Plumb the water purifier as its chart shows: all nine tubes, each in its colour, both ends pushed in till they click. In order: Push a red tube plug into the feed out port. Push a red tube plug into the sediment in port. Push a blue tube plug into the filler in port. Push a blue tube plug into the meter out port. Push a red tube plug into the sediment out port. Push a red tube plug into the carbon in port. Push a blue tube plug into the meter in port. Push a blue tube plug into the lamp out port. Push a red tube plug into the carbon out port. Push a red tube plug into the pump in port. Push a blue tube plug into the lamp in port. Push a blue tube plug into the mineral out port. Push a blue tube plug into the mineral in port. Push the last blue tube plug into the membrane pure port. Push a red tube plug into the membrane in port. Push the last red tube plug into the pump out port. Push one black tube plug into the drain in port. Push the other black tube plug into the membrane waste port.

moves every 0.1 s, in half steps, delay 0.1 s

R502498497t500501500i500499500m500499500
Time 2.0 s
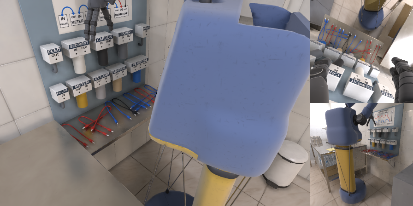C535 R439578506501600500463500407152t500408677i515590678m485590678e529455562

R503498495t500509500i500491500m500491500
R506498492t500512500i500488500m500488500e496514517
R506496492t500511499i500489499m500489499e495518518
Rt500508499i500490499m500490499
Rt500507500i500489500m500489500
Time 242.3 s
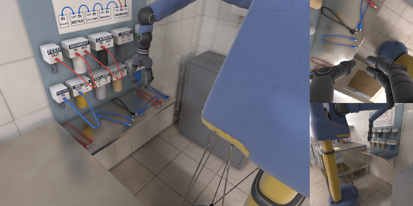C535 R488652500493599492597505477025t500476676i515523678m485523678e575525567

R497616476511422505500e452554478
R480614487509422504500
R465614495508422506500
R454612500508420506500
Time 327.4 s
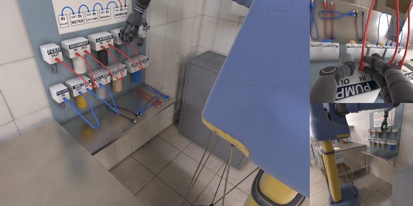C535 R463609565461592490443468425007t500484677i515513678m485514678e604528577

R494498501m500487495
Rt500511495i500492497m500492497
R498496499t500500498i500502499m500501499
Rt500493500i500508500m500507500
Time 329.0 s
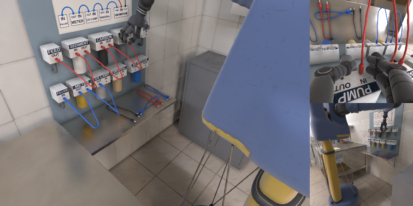C535 R464610564457590494438465430024t500477676i515522678m485523678e609530578

Rt500504500m500496500
Rt500504500i500495500m500496500
Rt500504500i500495500m500496500
Rt500504500i500495500m500496500
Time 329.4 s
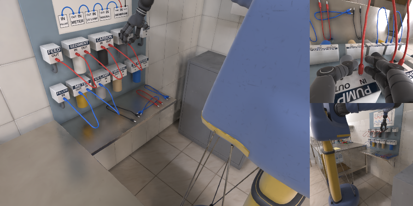C535 R464610563457590494438465430014t500481676i515517678m485518678e609530578

Rt500504500i500495500m500496500
Rt500499500i500495500m500501500
Rt500499500i500495500
Ri500494500
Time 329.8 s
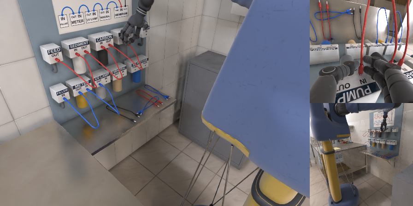C535 R464610563457590494438465430008t500484677i515512678m485516678e609530578

Ri500494500
Ri500493499
Rt500503499i500496498m500498499
Rt500509497i500492496m500493498
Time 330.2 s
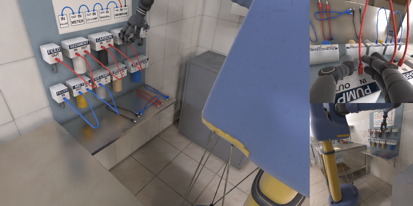C535 R464610563457590494438465430008t500482677i515508679m485518678e609530578

Rt500515494i500489494m500489496
Rt500516493i500487494m500489496
hold
Rt500512495i500490496m500492498
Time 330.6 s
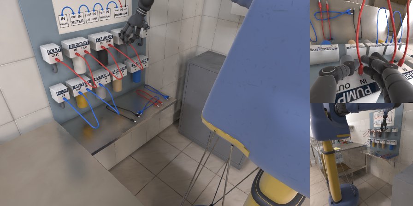C535 R464610563457590494438465430004t500484676i515507678m485515677e609530578

Rt500508497i500493497m500496499
Rt500506498i500494498m500497499
Rt500507497m500496498
Rt500509496i500492497m500495498
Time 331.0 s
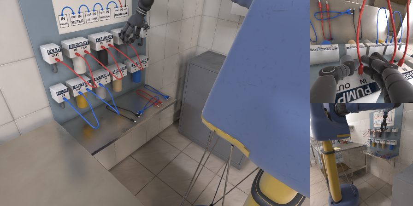C535 R464610563457590494438465430005t500484676i515507678m485515677e609530578

Rt500511496i500490496m500493498
Rt500512495i500489495m500492497
Rt500514494i500488495m500491497
R499496497499500497500t500515493i500487494m500490496
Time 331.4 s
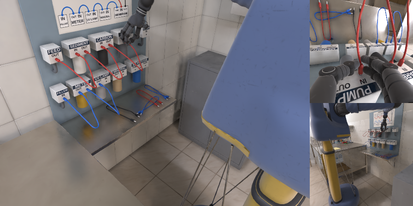C535 R464610563457590494438465430004t500484676i515507678m485514677e609530578

R497494498494502491500
R496490499487504487500t500511496i500491496m500494498e462484491
R492492502t500509497i500493497m500495498
R488494507496502495500t500510496i500491496m500494498
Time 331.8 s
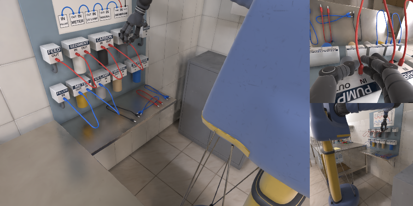C535 R464609564463592489434465433004t500484676i515507678m485515677e604528577

R489496509t500512495i500490496m500492497
R486496510500500500500t500514494i500489495m500491497
Rt500515493i500488494m500489496
R491498503
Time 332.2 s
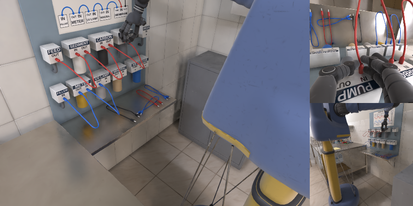C535 R463609565464592488434466433004t500484676i515506678m485515677e602528576

hold
Rt500515494
hold
hold
R497496498
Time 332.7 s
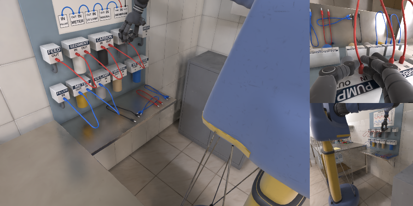C535 R463609565464592488434466433003t500485676i515506678m485515677e601528576

R501496496i500489495m500490496
R501496496t500509496i500496497m500494498
Rt500498499i500508499m500503500
R499496494t500491500i500516500m500508500
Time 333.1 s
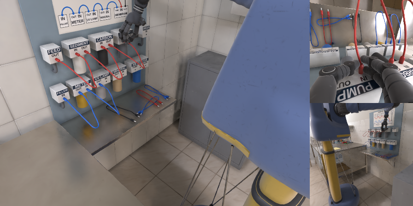C535 R463609565464592488434466433004t500484676i515507678m485515677e602528577

Rt500490501i500516501m500509501
Rt500491501i500512501
Rt500496500i500505500
Rt500499500m500501500
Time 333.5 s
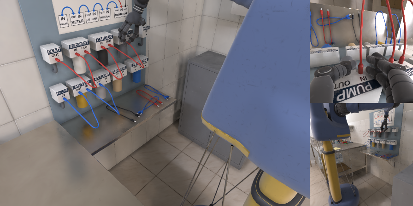C535 R463609565463592489434466433026t500475677i515523678m485523678e602528577

hold
hold
hold
R502496497
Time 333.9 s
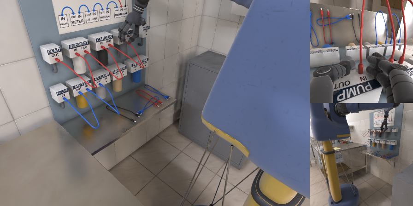C535 R463609565463592489434466433028t500474676i515524678m485524678e602528577

R509488494t500501500i500499500
R519478489500498500500t500500501i500501500
R542468477503490499500t500503499i500498499m500497499
R565466469506482499500t500502500i500498500m500498500
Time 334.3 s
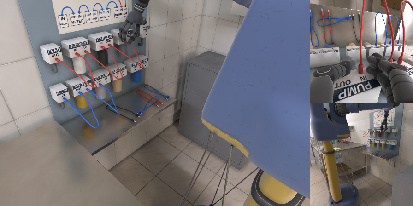C535 R465607564463592488434466433027t500474677i515524678m485524678e604527577

R585470453507472497500t500504499i500497500m500497500e562478508
R599484443508462496500t500507498i500495499m500495499e568476507
R600504437511454495500t500500501i500500501m500500501e565462503
R594530440511450495500t500499500i500501500m500501500e555472501
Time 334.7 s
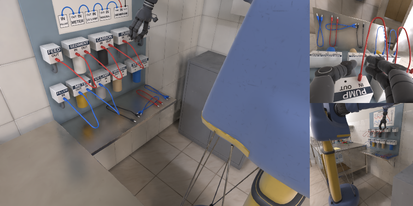C535 R481601556466593487448470420020t500479676i515521677m485521678e617522579

R580556446511448495500t500497501i500501501
R566582453511446495500
R554604459511446495500
R547612462512448496500e498542503
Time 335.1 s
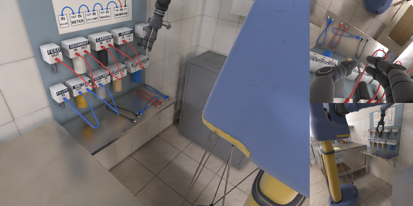C535 R500615544475595484485480403022t500478676i515522678m485522678e626523579

R547618462514448497500e498540503
R546616461513448499500e496542502
R545614463513448499500e490546500
R542614463513448499500
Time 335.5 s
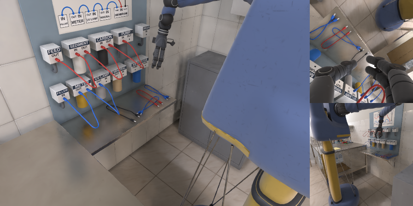C535 R509637538482597484517487402022t500477676i515521678m485522678e625529580

R529616471513450499500
R515620481512452501500
R496618495508456503500e469558496
R482618502507456504500e461558493
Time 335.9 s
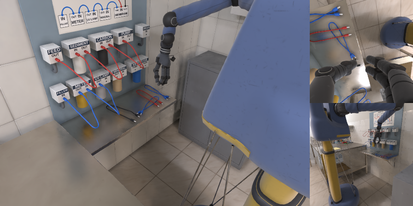C535 R515662532488598487552495415022t500477676i515521678m485522678e620540580

R469620510507458504500e449558490
R461618512507460504500e440556486
R448612516509462501500
R439602519514466497500
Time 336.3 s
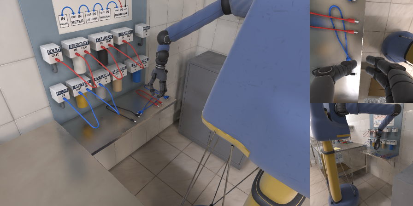C535 R510688534490599487576499435022t500477676i515521678m485522678e609552577

R430582518517474492500
R433564517519482489500
R443540512516488491500
R464522507512494493500
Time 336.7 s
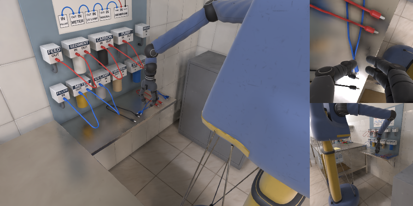C535 R495709539498600496588500453022t500477676i515521678m485522678e581562568

R483508503508498498500
hold
hold
hold
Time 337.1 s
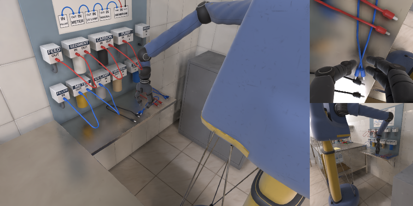C535 R492711540500600500589500455022t500477676i515521678m485522678e577562566

hold
R499504497
R499514497
R499524497
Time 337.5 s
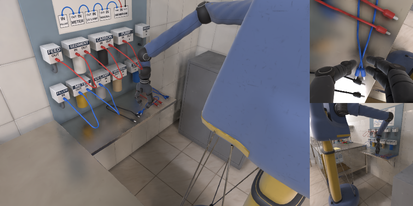C535 R492711540500600500589500455022t500477676i515521678m485522678e577562566

R498528499
R500524500
R501514498
R501504496
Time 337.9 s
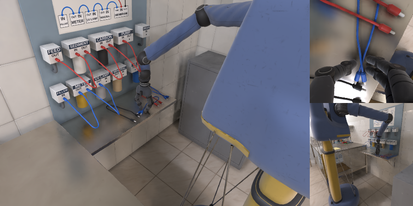C535 R492718541500600500589500454022t500477676i515521678m485522678e576567565

hold
Rt500504500i500495500m500496500
hold
Rt500505500i500495500m500496500
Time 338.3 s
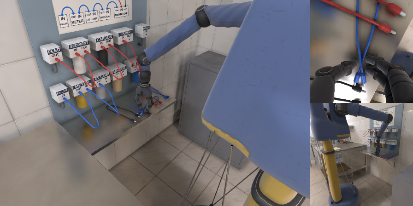C535 R492718540500600500589500454016t500480676i515518678m485519678e576567565

Rt500504500i500495500m500496500
Rt500504500i500495500m500496500
Rt500504500i500495500m500496500
Rt500504500i500495500m500496500
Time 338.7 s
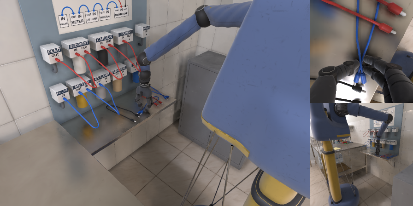C535 R492718540500600500589500454008t500484676i515513678m485515678e576567565

Rt500505500i500495500m500495500
Rt500505500i500495500m500495500
Rt500506500i500494500m500495500
Rt500501499i500493499m500494499
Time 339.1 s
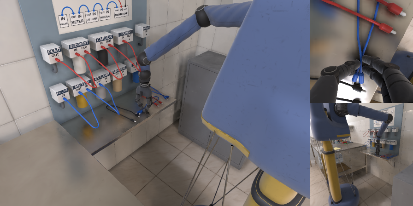C535 R492717540500600500589501454003t500486678i515510679m485513679e576567565

Ri500492499m500493499
Rm500492499
Rm500493499
Rt500505498i500496498m500497498
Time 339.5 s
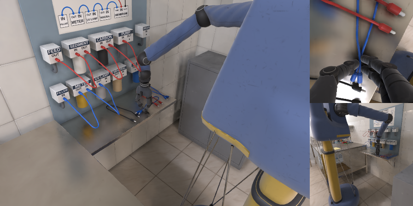C535 R492717540500600500589500454003t500483678i515507679m485509679e576567565

Rt500508497i500494497m500495497
Rt500511496i500492496m500493497
hold
Rm500493497
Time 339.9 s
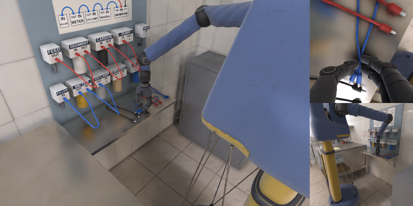C535 R492717540500600500589500454001t500484677i515507679m485508679e576567565

hold
hold
hold
hold
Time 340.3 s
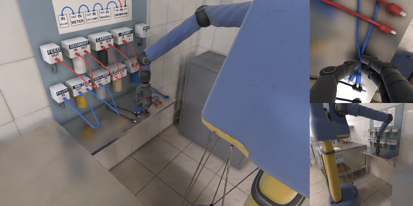C535 R492717540500600500589501454001t500484677i515507679m485508678e576567565

R506500492500494500500
R515500486500488500500
R524500475498480499500e501490503
R533498469499474497500
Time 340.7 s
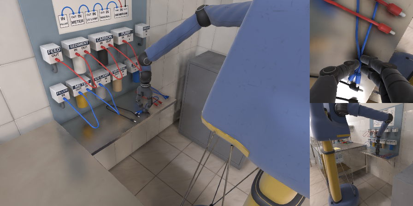C535 R494718539499600500591501460001t500484677i515506679m485508678e577566565

R536498464501470498500
R535496466500470500500
R526496472500476500500
R520496482500484500500
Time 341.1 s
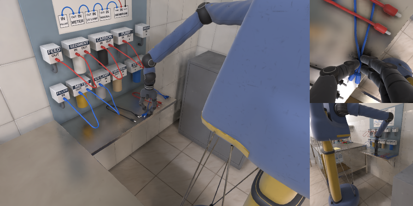C535 R501717532500600500598501481001t500484677i515506679m485508679e579563567

R509490490
R502480497498498499500
R499466497
R499460497
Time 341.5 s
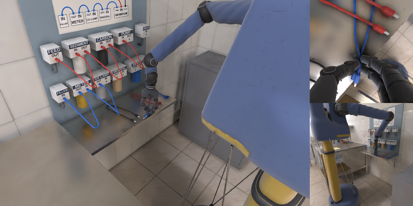C535 R502715531500600500599500484000t500485677i515506679m485508678e579561567

R499462497
R499472497
hold
R499494497
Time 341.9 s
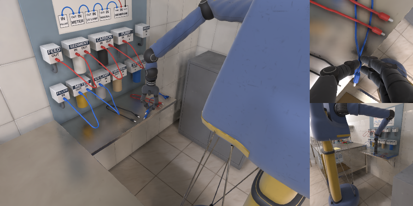C535 R502708531500600500599500484000t500485677i515506679m485508678e581557569

hold
hold
hold
R506498494501492498500
R514502493501482498500
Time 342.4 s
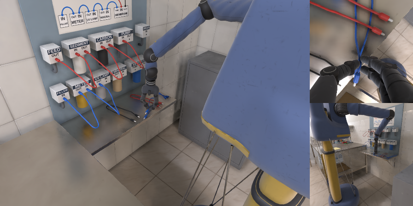C535 R502708531500600500599500484000t500485677i515506679m485508678e581557569

R525506488502470501500
R534508485502460501500e523506508
R539510485500456500500e530520508
R535516487500460500500e525524505
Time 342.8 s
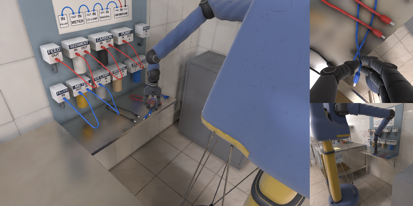C535 R507710529500600500600500504000t500485677i515506679m485508678e582556569

R522524488500472500500e512520501
R513530492500486500500e498518496
R503524495500494500500e498518496
R501514498
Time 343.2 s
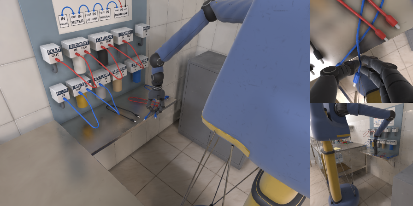C535 R512715527500600500597500525000t500485677i515506679m485508678e585560570

R501506498t500504497i500498498m500499498
Rt500496499i500509499m500509499
Rt500490500i500517500m500515500
Rt500489500i500518500m500515500
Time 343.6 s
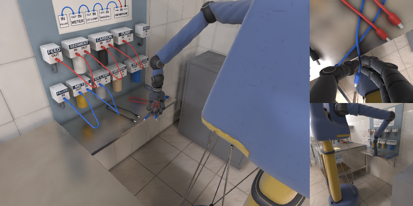C535 R513717527500600500596500526002t500484676i515508678m485510678e585562570

Rt500493500i500511500m500509500
Rm500504500
hold
R499496497
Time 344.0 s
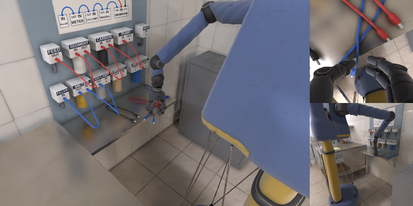C535 R513717527500600500597500526027t500474676i515524678m485524678e585562570

R499490497
R499482494500502500500
R500478486502508501500
R501478477503516499500
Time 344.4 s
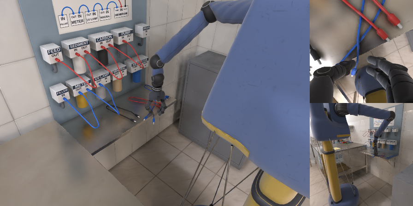C535 R512716527500600500597500526027t500474676i515524678m485524678e585561570

R502484465504526501500
R499492458504532501500
R500498461503528499500
R499500473503520499500
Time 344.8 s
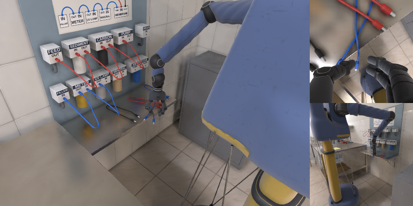C535 R513713521499600503600500509027t500474676i515524678m485524678e584562569

R500500486
R500498493
hold
hold
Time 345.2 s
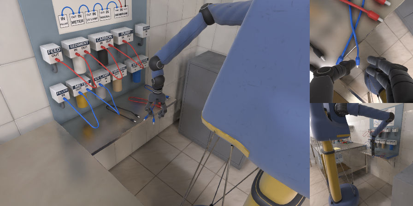C535 R513713518500600504600500500027t500474676i515524678m485524678e583564568

R495510497503500499500
R492524497504500501500
R492530494507500500500
R492530494507500500500
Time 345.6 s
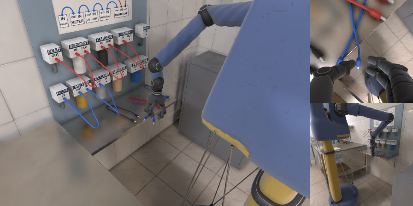C535 R512717518500600506600500500027t500474676i515524678m485524678e581566567

R490528493507500500500e476516486
R492526497
R495514497504498501500
R499504497
